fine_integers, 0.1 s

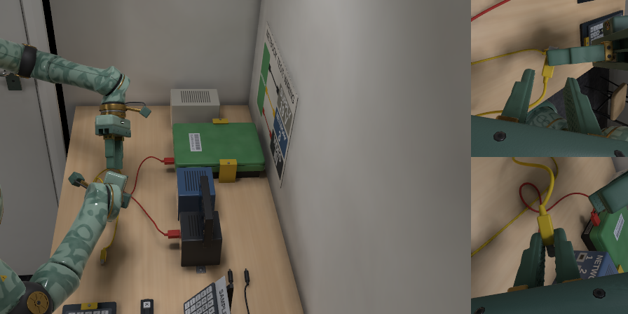R 408 59 131, 16 77 -62, 38 53 76, 12. L 408 115 176, -6 -69 -72, -44 -63 64, 33. Base. Camera 398 -927 1064, 23 74 -64, 97 -23 8
40791,5861,13094,-6506,-27262,-13637,1177,40824,11520,17562,23065,-5642,1467,3277,0,0,0

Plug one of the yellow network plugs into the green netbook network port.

40793,5841,13087,-6518,-27264,-13631,0,40601,11281,17120,23066,-5642,1467,3277,2,-1,0
